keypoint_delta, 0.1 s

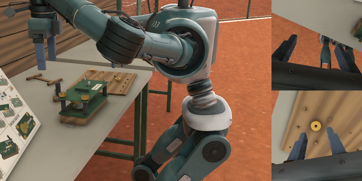R -82 457 1578, 1 100 0, -87 1 -50, 42. L -240 242 859, 0 100 0, 6 0 100, 80. Base. Camera 559, 1 35 94, 100 -2 0

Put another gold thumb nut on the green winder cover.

R504537509490501512510501487 L500500500 B500500500
